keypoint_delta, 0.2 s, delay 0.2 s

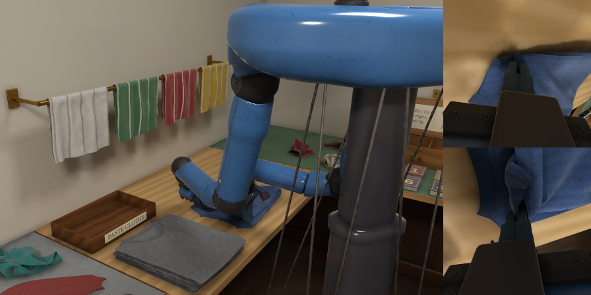R 110 737 1347, 12 97 21, 52 -24 82, 4. L -79 738 1467, 22 84 50, 45 -54 71, 3. Base. Camera 769, 1 33 94, 100 -2 0

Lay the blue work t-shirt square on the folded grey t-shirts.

R500500497496501491501500499 L500495505492514481495506486 B500500500
